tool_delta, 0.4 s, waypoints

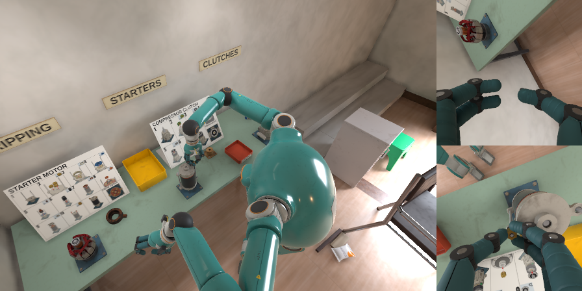R -121 895 719, 0 100 0, -92 0 -40, 2, tips 0 -10 145, 12 8 147, -12 10 146. L -253 845 268, -60 79 -9, 80 60 0, 20, tips 0 19 130, 12 -18 131, -12 -18 131. Base. Camera 1087, 0 73 68, 100 0 0

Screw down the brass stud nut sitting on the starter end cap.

R502501498500500578498t500511495i500491496m500492497 L500500500500501499500t500500500i500499500m500500500 B500500500
